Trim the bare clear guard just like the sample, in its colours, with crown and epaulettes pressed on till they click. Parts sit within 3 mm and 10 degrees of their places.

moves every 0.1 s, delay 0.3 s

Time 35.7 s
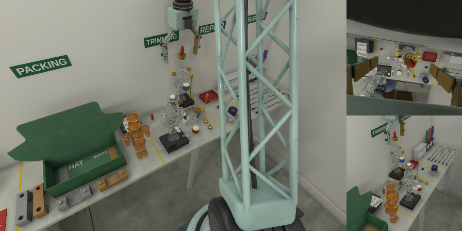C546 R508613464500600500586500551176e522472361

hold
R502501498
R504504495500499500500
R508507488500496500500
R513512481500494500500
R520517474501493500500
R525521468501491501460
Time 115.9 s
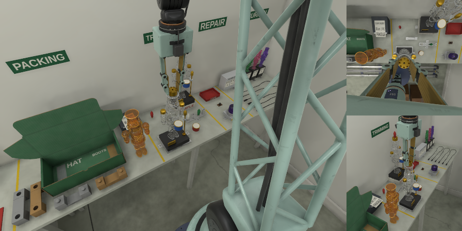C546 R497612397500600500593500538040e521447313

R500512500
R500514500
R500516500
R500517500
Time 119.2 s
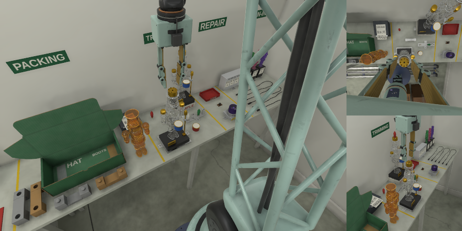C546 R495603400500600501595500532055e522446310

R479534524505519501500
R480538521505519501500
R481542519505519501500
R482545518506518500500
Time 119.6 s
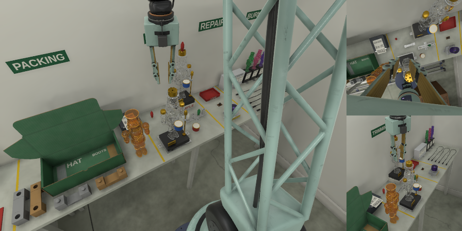C546 R486611412500600503600499506039e515452324

R482548517506518500500
R481550516506519499500
R482551516505519499500
R481551515505518499500
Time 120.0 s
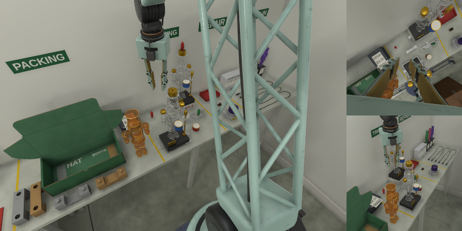C546 R478628421503600508598499478039e507460337

R483552516505517499500
R483552516505516499500
R485551515505514499500
R488545511504511499500
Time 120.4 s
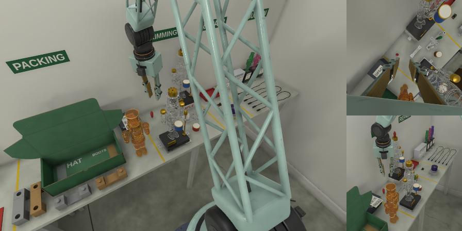C546 R471649428508599512588499452039e494472353

R491538508503507499500
R496526504502504500500
R498517501
R500507500
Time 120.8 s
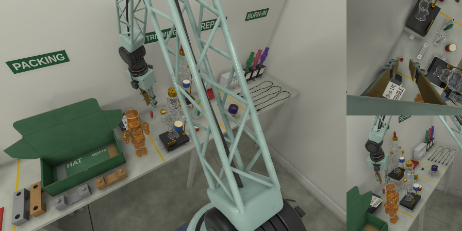C546 R464669434513598514576499435038e483487366

hold
hold
hold
R500504500
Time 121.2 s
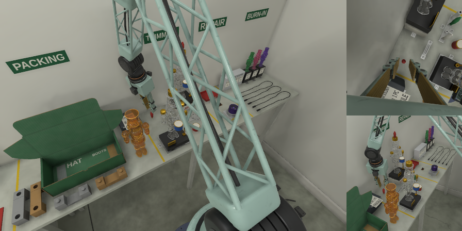C546 R463677435514598515573500432039e479493370

R500509500
R499516500
R499520500
R499519500
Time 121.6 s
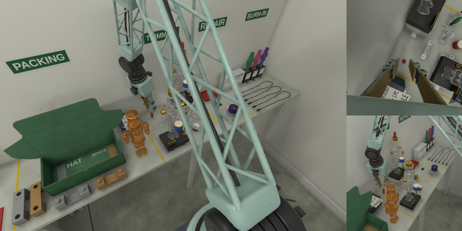C546 R463678435514598515574500432039e479493371

R500517500
R500513500
R500510500
R500505500
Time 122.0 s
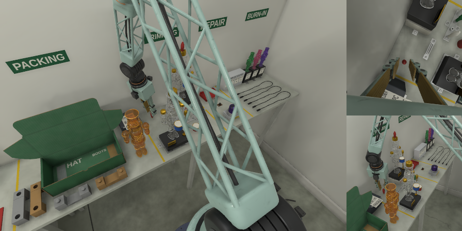C546 R463686435514598515574500432039e476499375

hold
hold
R500500500500500500475
hold
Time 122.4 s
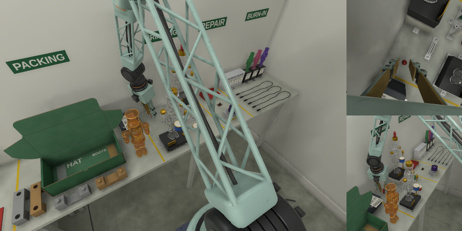C546 R463690435514598515574500432039e475501377

hold
hold
hold
hold
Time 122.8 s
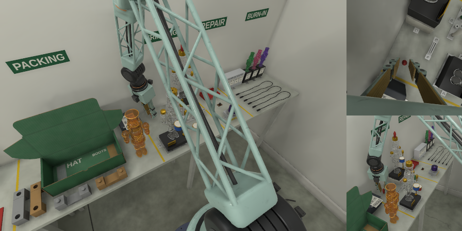C546 R463690435514598515574500432024e475501377

hold
R500500500500500500495
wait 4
R500495500
R500488500
R501476499
R502467497
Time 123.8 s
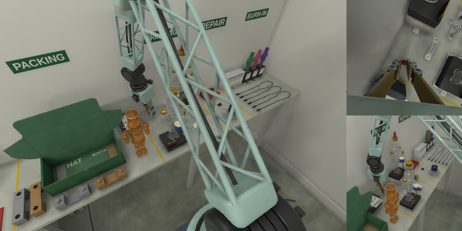C546 R463689435514598515574500432018e476501376

R506456493
R509450489
R512447485500501499500
R514447483
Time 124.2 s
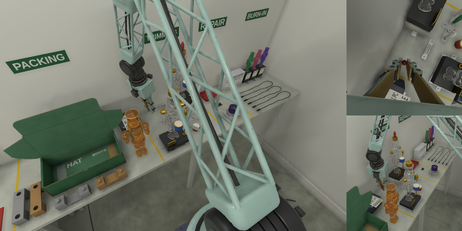C546 R464676434514598516574501433018e480491369

R514448484
R515447483
R515447483498502499500
R515447483
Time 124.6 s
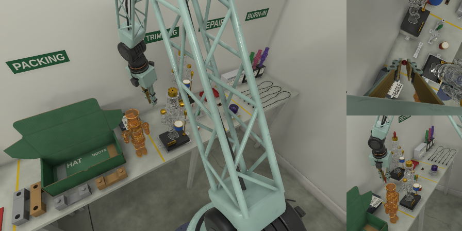C546 R469653427514598517574502432018e489474353

R515448484
R515448483499501499500
R516448482
R517449481498502499500
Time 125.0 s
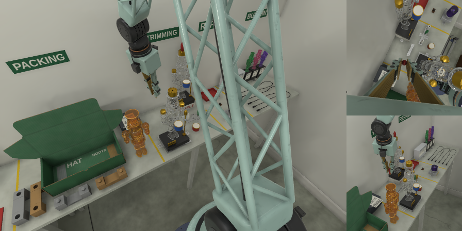C546 R475634421514598517573502431018e497463340

R519450479
R521453477
R524456474499501499500
R526462472499502499500
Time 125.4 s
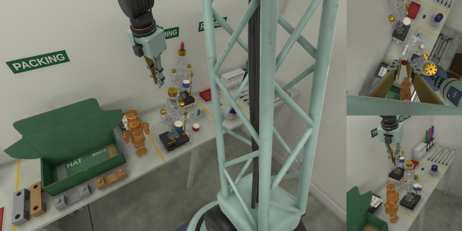C546 R481612413514598516572502430018e507452322

R525476471
R522489475
R515502485
R507508493498501499500
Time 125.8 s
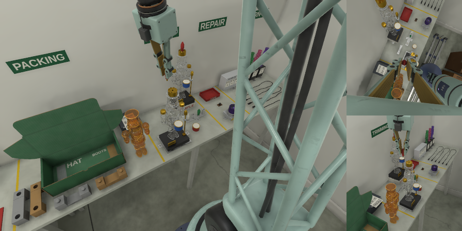C546 R491595402513598516571502429018e518445302

R501508499
R500503500
hold
hold
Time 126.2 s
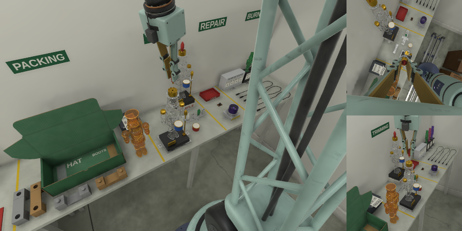C546 R497595396514598515570501429018e522443295

R500505500
R499509500
R499512500
R499511499
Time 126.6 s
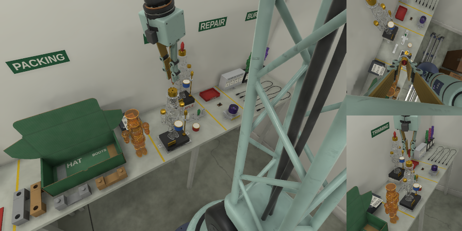C546 R497596396514598514570500429018e522443296

R500511500
R500511500
R500509500
R500507500
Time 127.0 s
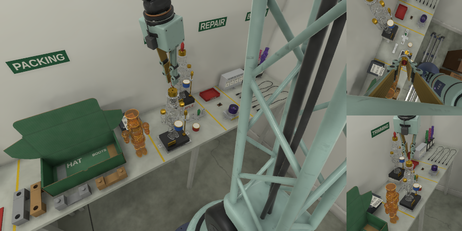C546 R496600396515598514570500428018e521444299

R500504500
hold
hold
hold
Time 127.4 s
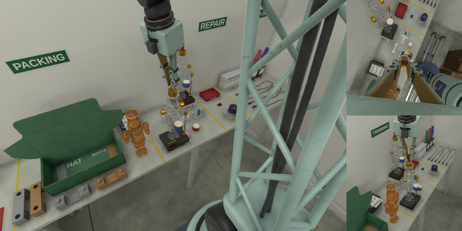C546 R496604396515598514570500428018e520444301

R500502500
R500503500
R500505500
R500504500500500500517
hold
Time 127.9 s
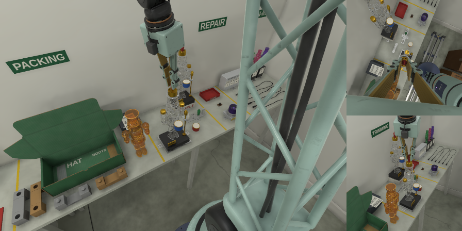C546 R496605396514598514570500428018e519444302

hold
hold
hold
hold
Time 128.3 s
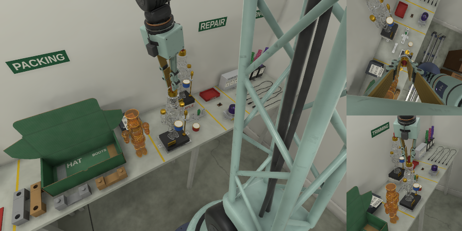C546 R496606396514598514570500429029e519445303

R500496500
R500490500
R500481500
R500474500500500500525
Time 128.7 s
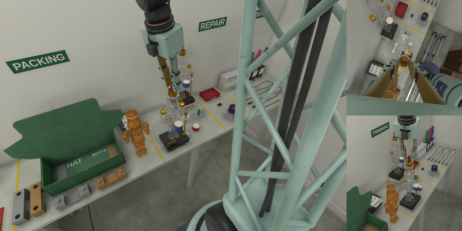C546 R496606396514598514570500429035e519445302

R499466499
R498461497
R496457496
R495457495
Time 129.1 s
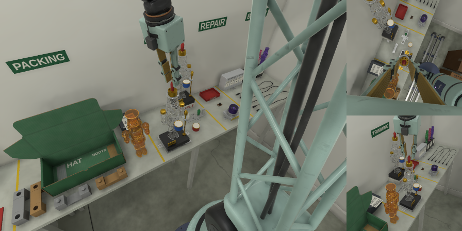C546 R496599396514598515570501429037e521443298

R495463495
R496477497
hold
hold
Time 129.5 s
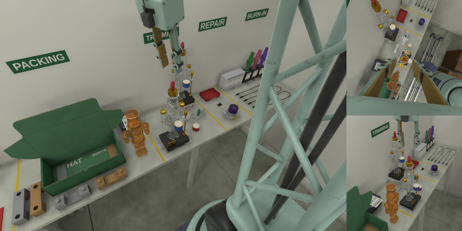C546 R494579394514598515570501429060e526441285

hold
hold
hold
hold
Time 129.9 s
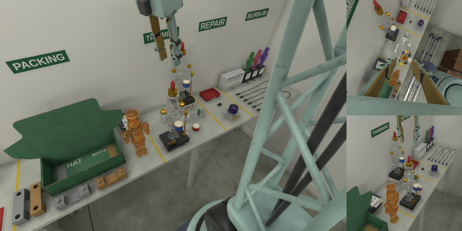C546 R494575393514598515570500428060e526441285

hold
hold
hold
hold
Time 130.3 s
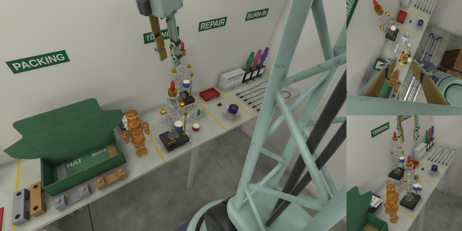C546 R494575393514598514570500428060e526441285

hold
hold
hold
hold
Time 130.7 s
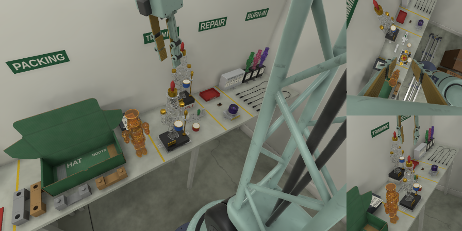C546 R494575393514598514570500428060e526441285

done
